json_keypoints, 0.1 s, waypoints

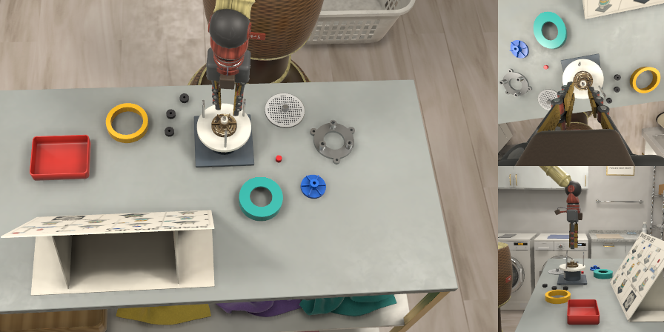R 580 -25 193, 0 1 -100, 8 -100 -1, 30. Base. Camera 1419 79 1522, -46 -2 -89, -14 99 5
{"arm": {"points": [579.7, -25.8, 313.0, 577.4, -0.4, 193.2, 581.6, -49.8, 192.9]}, "base": [0.0, 0.0, 0.000]}

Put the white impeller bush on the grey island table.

{"arm": {"points": [577.8, -31.1, 305.5, 575.6, -6.4, 185.5, 579.7, -55.8, 185.5]}, "base": [0.3, -0.7, 0.000]}
